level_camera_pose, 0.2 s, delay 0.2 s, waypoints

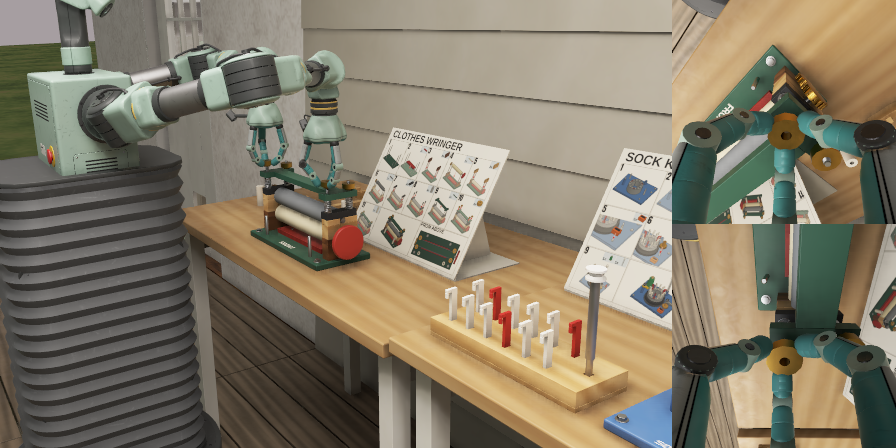R -33 368 1596, 0 100 0, 100 0 4, 23, tips 0 -19 146, 17 9 146, -18 9 146. L -189 368 1848, 0 100 1, -29 -1 96, 22, tips 0 21 145, 16 -8 145, -16 -8 145. Base. Camera 566, -1 28 96, 100 3 0
R492592649500600500600500504023t500500500i500500500m500500500 L453592712500600501471499596022t500500500i500500500m500500500 B500500500

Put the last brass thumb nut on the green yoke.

R492595649500600500599500484008t499517492i476488485m526486483 L453595712500600500489500599007t500467478i471521476m529521477 B500501501
